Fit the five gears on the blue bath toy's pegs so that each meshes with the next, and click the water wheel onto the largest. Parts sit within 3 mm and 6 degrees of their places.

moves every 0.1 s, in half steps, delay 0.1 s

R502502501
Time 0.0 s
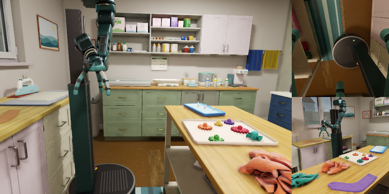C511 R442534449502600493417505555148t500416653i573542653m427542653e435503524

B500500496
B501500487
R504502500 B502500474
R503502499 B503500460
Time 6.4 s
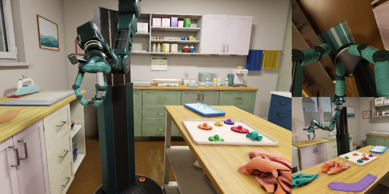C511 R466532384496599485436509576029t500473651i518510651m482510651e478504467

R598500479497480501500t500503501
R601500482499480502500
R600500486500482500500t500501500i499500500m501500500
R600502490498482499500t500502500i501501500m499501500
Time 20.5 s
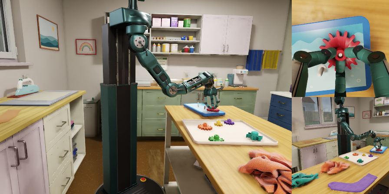C511 R621575556525597504462513408014t500484651i514508651m489506650e539541521

R502500501t500499500i499500500m500500501
Rt500499500i501500500m499500500
Rt500499500i501501500m499501500
Rt500499500i501501500m499501499
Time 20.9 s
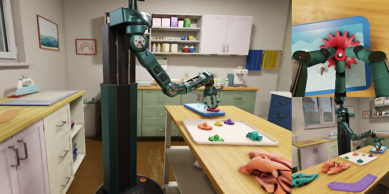C511 R621575556525597504462513408019t500481652i517510652m487507651e539541521

Rt500498499i502501499m498501499
Rt500498499m498501499
hold
Rt500498501i501501501m496502501
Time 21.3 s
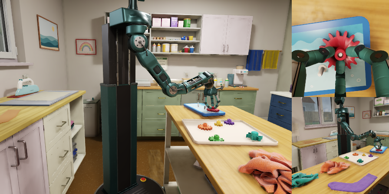C511 R621575556525597504462513408023t500479651i518510651m485508650e539541521

R502506501t500498501i502501501m495503502
Rt500498501m495503502
Ri502501501
Rm497502502
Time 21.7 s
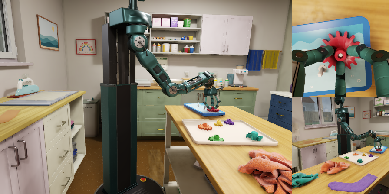C511 R621575556525597504462513408029t500477652i521512652m482511651e539541521

Rm497502502
R502498501m496502501
R502480501m496502501
R501462494
R498450475500504500500m500500501
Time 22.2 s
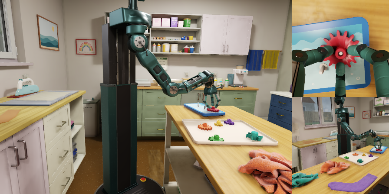C511 R621569555525597504462513408032t500477652i521512652m478513652e540540521

R490454452500510500500t500499500m501500500
R483474423500514500500
R478498404498516499500
R477510397499518497500
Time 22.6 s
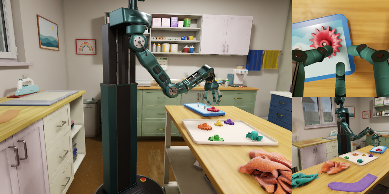C511 R618564541526597501454514412032t500476652i521512652m479512653e537543515

R478512395499520497500
R478512395499522497500
R479512397498522499500
R478516399498520499500
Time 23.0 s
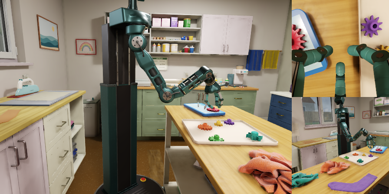C511 R611566515528596496440515421032t500476652i521512652m479512653e530549507

R482520401496516498500
R483528408498514499500
R486532420498510499500
R494528443498506499500
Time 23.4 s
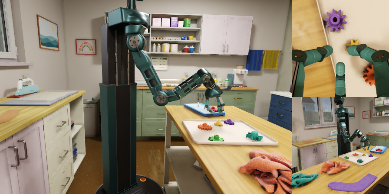C511 R607570498529595493434515427032t500476652i521512652m479512653e524551500

R500522465
R506516485
R511510496
hold
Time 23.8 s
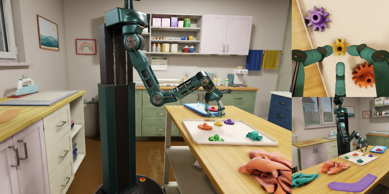C511 R605571493529595493433515427032t500476652i521512652m479512653e524551499

hold
R521522502
R523532501501500503500
R522536501
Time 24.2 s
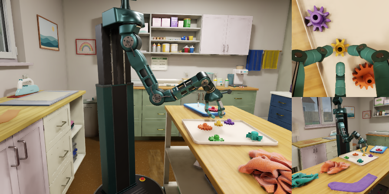C511 R605574493529595493433515427032t500476652i521512652m479512653e526550499

R520536500
R515532500
R512524498
R507520499
